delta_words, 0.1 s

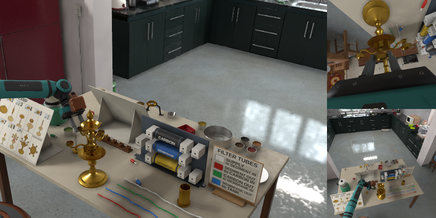R -357 926 1536, 50 64 -58, 76 0 65, 35. Base. Camera 1173, 2 46 89, 100 -5 0

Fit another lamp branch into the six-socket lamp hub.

R left 1 down 7 away 1 close 35 B500500500
